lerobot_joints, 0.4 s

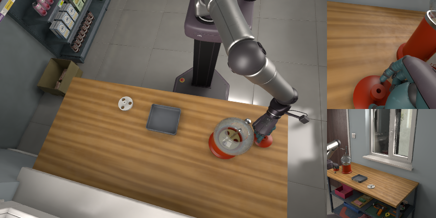R joints -22 85 41 85 63 -68 -10, 489 353 33, 22 26 -94, 76 -65 0, 30, tips 15 17 124, 15 78 125, 7 45 69, -10 40 61, -22 39 55. Torso joints 839. Base. Camera 735 28 939, -31 -20 -93, -23 96 -14
{"j1.pos": -21.9, "j2.pos": 85.0, "j3.pos": 40.7, "j4.pos": 85.2, "j5.pos": 63.0, "j6.pos": -68.1, "j7.pos": -9.9, "grip.pos": 31, "thumb_x.pos": 15.2, "thumb_y.pos": 16.9, "thumb_z.pos": 124.5, "index_x.pos": 15.1, "index_y.pos": 78.3, "index_z.pos": 125.5, "middle_x.pos": 6.6, "middle_y.pos": 44.5, "middle_z.pos": 69.3, "ring_x.pos": -9.8, "ring_y.pos": 40.4, "ring_z.pos": 61.3, "little_x.pos": -21.7, "little_y.pos": 38.8, "little_z.pos": 55.3, "t1.pos": 838.8, "forward.pos": 0.0, "left.pos": 0.0, "turn_left.pos": 0.0}

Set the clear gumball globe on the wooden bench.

{"j1.pos": -21.3, "j2.pos": 83.0, "j3.pos": 41.4, "j4.pos": 86.9, "j5.pos": 63.9, "j6.pos": -68.6, "j7.pos": -10.3, "grip.pos": 27, "thumb_x.pos": 15.2, "thumb_y.pos": 17.3, "thumb_z.pos": 124.5, "index_x.pos": 15.0, "index_y.pos": 75.8, "index_z.pos": 125.6, "middle_x.pos": 6.6, "middle_y.pos": 43.9, "middle_z.pos": 74.1, "ring_x.pos": -9.8, "ring_y.pos": 40.5, "ring_z.pos": 64.1, "little_x.pos": -20.9, "little_y.pos": 38.9, "little_z.pos": 57.9, "t1.pos": 838.9, "forward.pos": -0.1, "left.pos": 0.0, "turn_left.pos": 0.0}
